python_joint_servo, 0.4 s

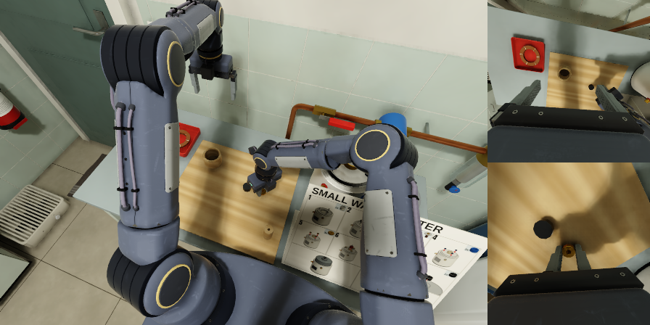R joints -17 80 23 78 -58 50 21, 451 99 23, 0 0 -100, 79 -62 0, 25. L joints -8 41 -26 61 -3 77 -7, 582 316 311, 0 0 -100, 7 -100 0, 110. Torso joints 589. Base. Head 20 56. Camera 41 26 811, 53 19 -83, 34 -94 0
right.servo_j([-0.298, 1.397, 0.395, 1.367, -1.018, 0.870, 0.360])
right.gripper.move(0.025)
left.servo_j([-0.142, 0.724, -0.452, 1.064, -0.053, 1.337, -0.114])
left.gripper.move(0.110)
torso.move(0.589)
base.move(0.000, 0.000, 0.000)
head.move(0.345, 0.971)

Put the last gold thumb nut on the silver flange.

right.servo_j([-0.299, 1.382, 0.402, 1.374, -1.011, 0.881, 0.349])
right.gripper.move(0.011)
head.move(0.343, 0.970)
